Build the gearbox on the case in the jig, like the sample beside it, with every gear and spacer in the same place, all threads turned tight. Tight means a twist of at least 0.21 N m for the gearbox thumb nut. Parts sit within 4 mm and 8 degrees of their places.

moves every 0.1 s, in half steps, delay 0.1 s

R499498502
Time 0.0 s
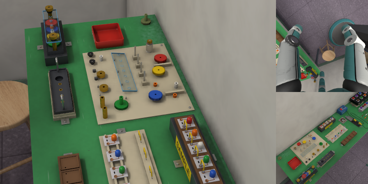C542 R364643441500600500464500593158t500410647i585472647m553573647r447573647l415472647e304512489

B500497501
B500490502
B500479504
B500468506
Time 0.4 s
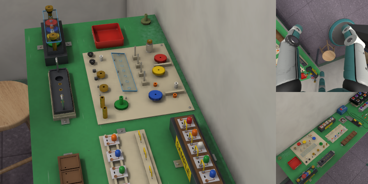C542 R365642440500600500464500593158t500410647i585472647m553573647r447573647l415472647e305512487

R502502491 B501459508
B501452509
B501446511
B501442512
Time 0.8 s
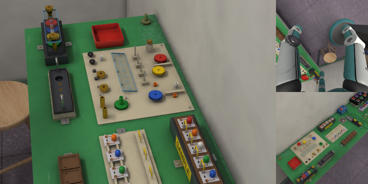C542 R373643424500600500462500592158t500410647i585472647m553573647r447573647l415472647e312512473

B501440512
B501439512
B501440512
B501444511
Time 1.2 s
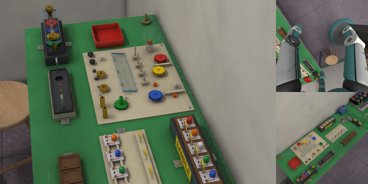C542 R386643404500600500458500591158t500410647i585472647m553573647r447573647l415472647e323512451

B501449510
B501456509
B500464507
B500473505
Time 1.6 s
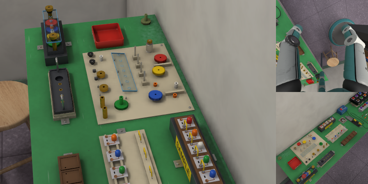C542 R398643388500600500456500590158t500410647i585472647m553573647r447573647l415472647e333512432

B500483503
B501493502
B505496501
B512493503
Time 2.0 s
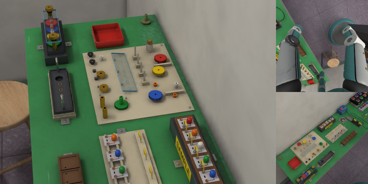C542 R401643383500600500455500589158t500410647i585472647m553573647r447573647l415472647e337512425

B522487505
B531481507
B538476508
B544473509
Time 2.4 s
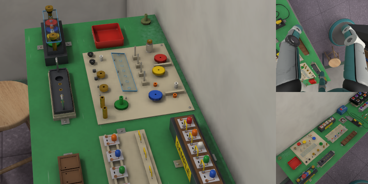C542 R414642385500600500453500588158t500410647i585472647m553573647r447573647l415472647e347512425

B549471510
B551470511
B552469512
B553469512
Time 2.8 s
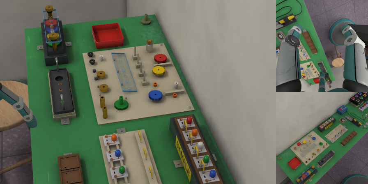C542 R440643387500600500451500587158t500410647i585472647m553573647r447573647l415472647e371512425

B551470511
B547472510
B542474510
B536478509
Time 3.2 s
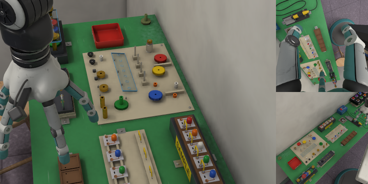C542 R468643390500600500448500585158t500410647i585472647m553573647r447573647l415472647e397512426

B529483506
B520488504
B511493503
hold
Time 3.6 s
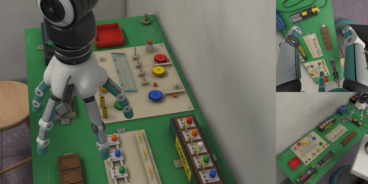C542 R482643392500600500446500584158t500410647i585472647m553573647r447573647l415472647e413512427

hold
hold
hold
hold
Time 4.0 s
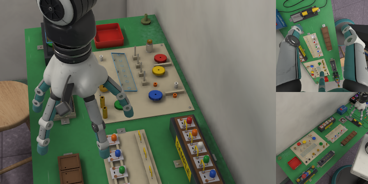C542 R481642392500600500446500584158t500410647i585472647m553573647r447573647l415472647e414512427

hold
hold
hold
Ri501500499l499500499
Ri508498496l492498496
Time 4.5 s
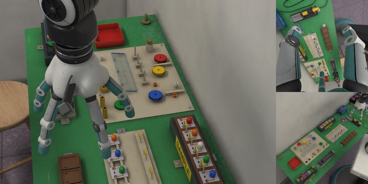C542 R482643392500600500446500584158t500410647i585472647m553573647r447573647l415472647e414512427

Ri516495491l484495491
Ri523492486l477492486
Ri517494489l483494489
Ri512496490l488496490
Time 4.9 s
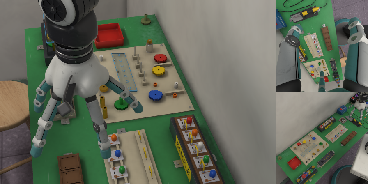C542 R482643392500600500446500584158t500410647i605466636m553573647r447573647l395466636e414512427

hold
hold
hold
R499500502
R499508502e500510500
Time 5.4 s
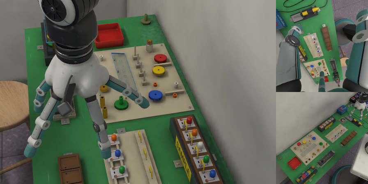C542 R482643392500600500446500584158t500410647i612463629m553573647r447573647l388463629e414512427

R498520499e500522500
R498530499e500532500
R499538502e500538500
R499546502e504544498
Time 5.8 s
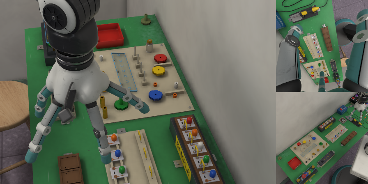C542 R482647392500600500446500584158t500410647i613463629m553573647r447573647l387463629e414516427

R499548502e504544498
R498546499e504544498
R497542500e501542498
R499538502e499540502
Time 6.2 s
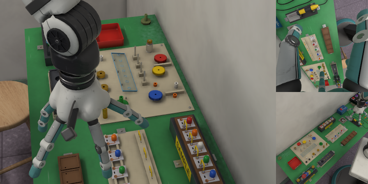C542 R482657392500600500446500584158t500410647i613463629m553573647r447573647l387463629e415526426

R499538502e499540502
R500540500e500542500
R498542499e500542500
R498542499e500542500
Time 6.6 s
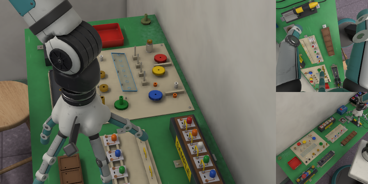C542 R482666393500600500446500584158t500410647i613463629m553573647r447573647l387463629e415535426

R497540500e500542500
R499536502e499540502
R499536502e499540502
R500540500e500542500
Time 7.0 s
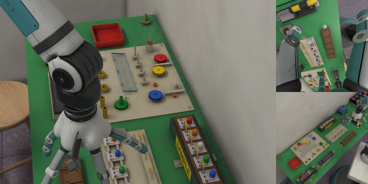C542 R481675392500600500446500584158t500410647i613463629m553573647r447573647l387463629e415544426

R500542500e500542500
R497540500e500542500
R497540500e500540500
R499538502e500540500
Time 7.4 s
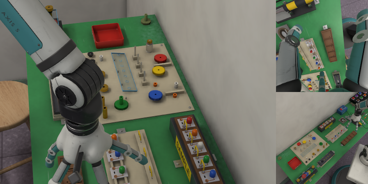C542 R482685392500600500446500584158t500410647i613463629m553573647r447573647l387463629e415553426

R500534500e496538502
R500524500e492536504
R497512500e495522503
hold
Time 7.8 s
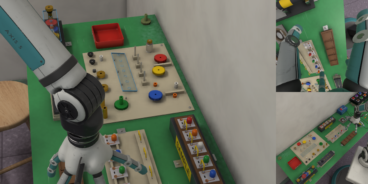C542 R482692392500600500446500584158t500410647i613463629m553573647r447573647l387463629e414562427

hold
hold
hold
hold
R499494502t500503500m498498500r502498500
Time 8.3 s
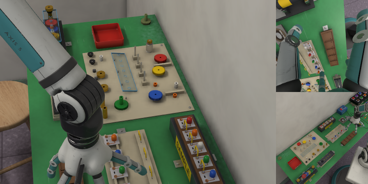C542 R481692392500600500446500584158t500410647i613463629m553573647r447573647l387463629e414562427

R498486506500502500500t500507500m496495500r504495500
R494478521500508500500t500509500m495493500r505493500
R487472536500512500500t500510500m494492500r506492500
R482472555498520499500t500509500m494491500r506491500
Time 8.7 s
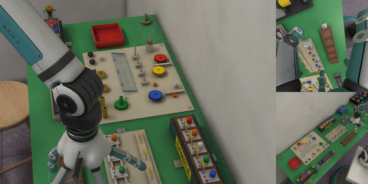C542 R481689395500600500449500586147t500419647i613463629m548566647r452566647l387463629e412561429

R476476571500526500500t500507500m494491500r506491500
R474480587500532500500t500505500m494491500r506491500
R470484597500536500500t500505500m494491500r506491500
R468488600503538500500t500506500m494491500r506491500
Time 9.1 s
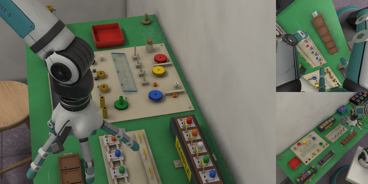C542 R476684412500600499469501595123t500428647i613463629m540555647r460555647l387463629e402557436

R467492602503538500500t500507500m493491500r507491500
R468494603502538501500t500508500m493491500r507491500
R468498603502538501500t500508500m493491500r507491500
R469500601503538500500t500509500m493491500r507491500
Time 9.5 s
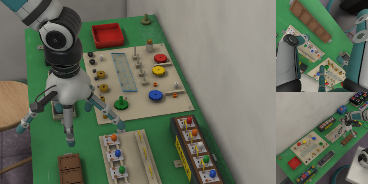C542 R469682434500600499497501600100t500437647i613463629m532544647r468544647l387463629e392555442

R469502601503538500500t500508500m497496500r503496500
R469504601502538501500t500508500m497496500r503496500
R469506601502538501500t500509500
R471510603503538500500t500505500
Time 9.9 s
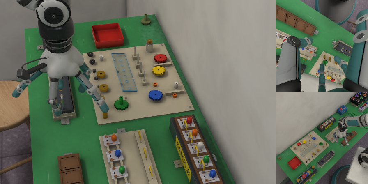C542 R461683456500600499526501597082t500447647i613463629m527538647r473538647l387463629e386554444

R469512601503538500500t500506500
R472514595503536500500t500503499i500500501m498498499r502498499l500500501
R475516588503534500500t500503500m500500499r500500499
R478518575502528501500t500501500
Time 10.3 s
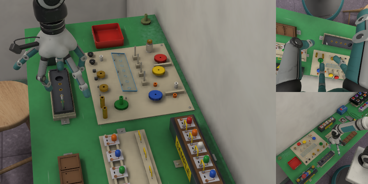C542 R455686478501600499551500586074t500454647i613463629m526536647r474536647l387463629e386554446

R483520559502522501500m501501500r499501500
R490520538503516500500
R495520522503508500500
R497516507502504501500
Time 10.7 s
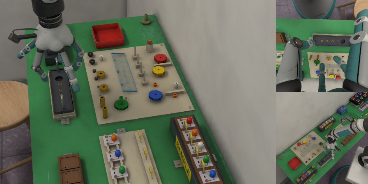C542 R451690489501600499564500577075t500455647i613463629m526537646r474537646l387463629e391555450

R499508502
hold
R500500497
hold
hold
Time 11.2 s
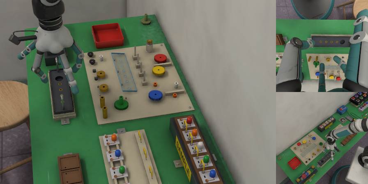C542 R451692490500600500565500576075t500455647i613463629m526537646r474537646l387463629e393555451

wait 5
R500498497
hold
hold
R500492497t500502500m499499500r501499500
R501484498t500506500m497496500r503496500
R515476504t500509500m495493500r505493500
R532474511t500510500m494492500r506492500
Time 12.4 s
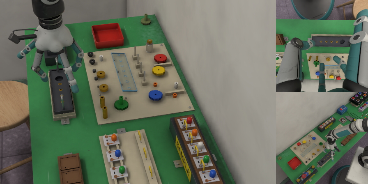C542 R451691490500600500565500576071t500457647i613463629m526535646r474535646l387463629e392555451

R556482520500502500500t500511500m494491500r506491500
R575492528t500511500m493491500r507491500
R590504535500504500500t500511500m493491500r507491500
R598510538t500511500m493490500r507490500
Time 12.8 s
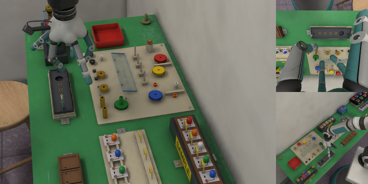C542 R462687494500600500565500576046t500471647i613463629m518526647r482526647l387463629e398556454

R601516538501504498500t500506500m493490500r507490500
R601518538501504498500t500506500m497496500r503496500
R599522537501504498500t500504500m497496500r503496500
R598526535501504498500t500505498m498497498r502497498
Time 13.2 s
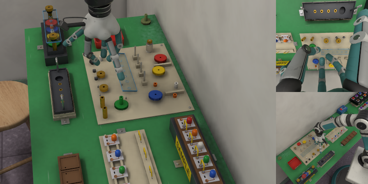C542 R487691504500600500568501574022t500482647i613463629m511515647r489515647l387463629e420566466

R592530533501504498500t500510494i498501502m494492495r506492495l502501502
R584532532501504498500t500502499i500500499m499499499r501499499l500500499
R568532527t500504498i499500501m498497498r502497498l501500501
R553532520501502498500t500507497i495502505m496494497r504494497l505502505
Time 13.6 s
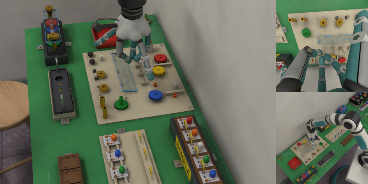C542 R505697511499600500570501572009t500489643i611464631m507510644r493510644l389464631e432575471

R534528512t500510494i494502505m494492495r506492495l506502505
R519524505t500506497i494502505m496495497r504495497l506502505
R507516501t500490505i505498495m503506504r497506504l495498495
R501508498
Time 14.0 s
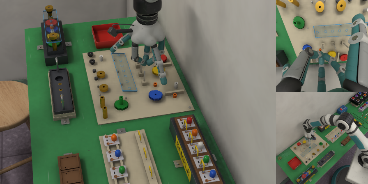C542 R513704515500600500570500571000t500495641i606466635m506506642r494506642l394466635e439583474

R498502499i506498495l494498495
Rt500497502
hold
hold
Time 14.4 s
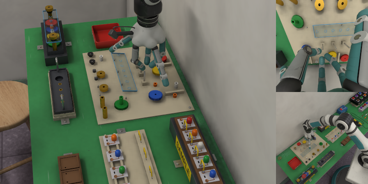C542 R513705515500600500570500571015t500485646i613463629m509512646r491512646l387463629e440584475

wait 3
R498502499
R497508500
R494518501
R492526501
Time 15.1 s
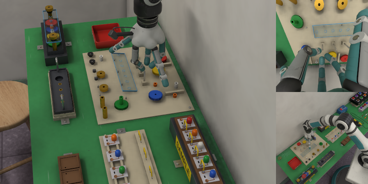C542 R513706515500600500570500571015t500484647i613463629m509512646r491512646l387463629e440584475

R492528501
R497528500
R498520499
R500512497
